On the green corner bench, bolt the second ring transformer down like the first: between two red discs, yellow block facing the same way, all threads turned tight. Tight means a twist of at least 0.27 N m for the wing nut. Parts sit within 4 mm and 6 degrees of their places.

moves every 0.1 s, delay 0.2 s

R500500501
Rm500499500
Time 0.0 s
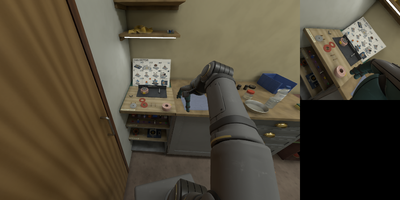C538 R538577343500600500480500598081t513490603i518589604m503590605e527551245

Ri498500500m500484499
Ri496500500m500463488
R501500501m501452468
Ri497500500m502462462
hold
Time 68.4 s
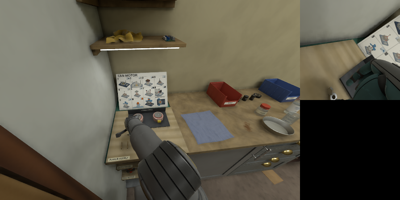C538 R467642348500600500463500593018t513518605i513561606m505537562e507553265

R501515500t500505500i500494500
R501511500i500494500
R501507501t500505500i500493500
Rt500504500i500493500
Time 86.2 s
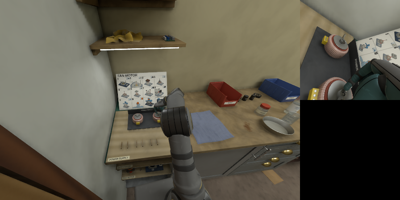C538 R514633382500600500410500544013t514516604i514548603m506537557e519562301

R499500503500542500500m500500498e490485472
R499500503500550500500
R500500504501552500500i500498500
R501500504501553500500t501512498i500501500m500501499
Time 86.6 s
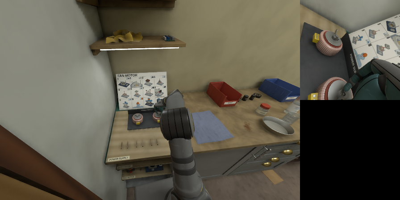C538 R513633382501600500430501571012t513517604i514546602m506537554e517557293

R501500504501549501500t501509499i499503501e469502480
R502500504501542501500t501506499i499505501m500500501
R504500503501536500500t499497501i497515504m500499506
R505500503501534500500i497518504
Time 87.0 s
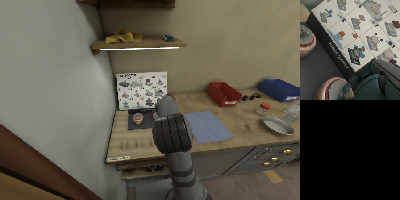C538 R513634382500600499483501599003t513525603i515543602m506538553e508557285

R506499503500528500500i496520504
R506500503500518500500i496522504
R502500502500499500500i496523503m499500502
Ri496524503
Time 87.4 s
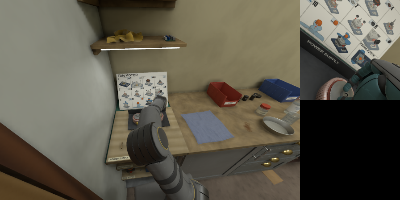C538 R513633382500600500520501598007t513522604i514547603m506537559e496563283

Ri496525502
R504501502i496519500m500500502
Ri497511500
Ri501492500
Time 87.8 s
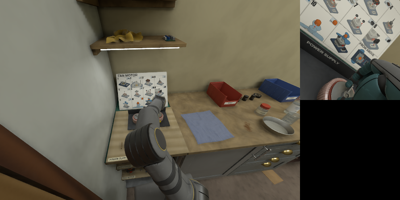C538 R512634382500600500516500599017t513522604i512567606m505537560e497562283

Ri502486500m500500501
Ri502486499
hold
R501500500500501500500i501491499
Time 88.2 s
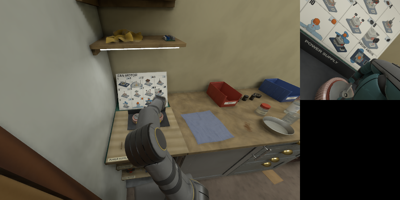C539 R512634382500600500516500599017t512522604i512565606m505537562e497562283

R503500500500510500500i501490499
R506500501500520500500i501489499
R505500501500528500500
R504499500500531500500i501489498
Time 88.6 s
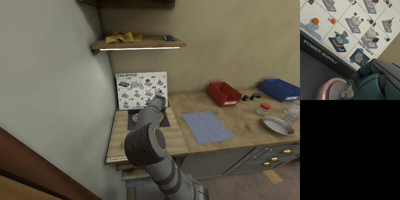C539 R513634382499600500522500598015t513522604i512562606m505536562e493565283

R501499500500532500500
R501500501500532500500i501496499
R501500501500532499500
R502500501500531499500i500501500
